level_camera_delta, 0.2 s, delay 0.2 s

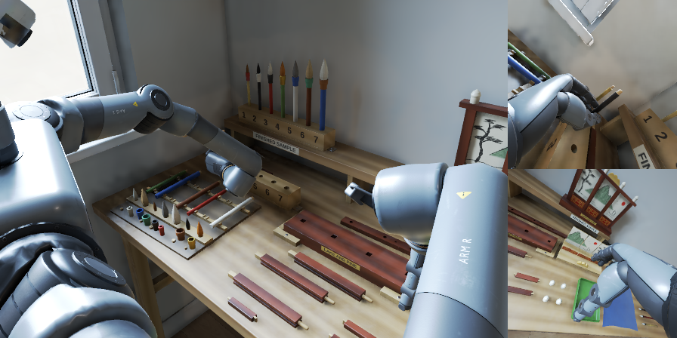R 239 449 439, 0 100 0, 87 0 50, 96, tips 17 -13 122, 29 106 123, 6 107 125, -18 107 121. L -123 615 1220, 25 11 96, 97 -2 -25, 11, tips 17 -33 124, 25 -61 124, 6 -60 124, -13 -42 57. Base. Camera 711, -2 49 87, 100 5 0

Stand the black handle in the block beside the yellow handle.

R500500500500500500500t500500500 L500499499499500499504t500502499i500500500m500498500r500501500
